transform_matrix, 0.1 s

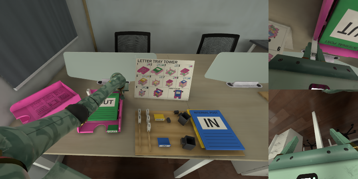R 169 -327 725, 41 0 -91, -2 100 -1, 110. L 649 316 820, 42 16 -89, -36 93 -1, 15. Base. Head 20 44. Camera 133 28 1404, 68 25 -69, 34 -94 0
right matrix: -0.910 -0.015 0.413 0.169 -0.016 1.000 0.001 -0.327 -0.413 -0.006 -0.911 0.725; gripper: 0.110
left matrix: -0.832 -0.362 0.421 0.649 -0.327 0.932 0.156 0.316 -0.449 -0.007 -0.894 0.820; gripper: 0.015
base: 0.000 0.000 0.000
head: 0.349 0.767

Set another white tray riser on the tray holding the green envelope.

right matrix: -0.911 -0.015 0.413 0.169 -0.017 1.000 0.001 -0.326 -0.413 -0.006 -0.911 0.725
left matrix: -0.832 -0.362 0.420 0.648 -0.327 0.932 0.157 0.315 -0.448 -0.007 -0.894 0.818; gripper: 0.036
head: 0.347 0.769
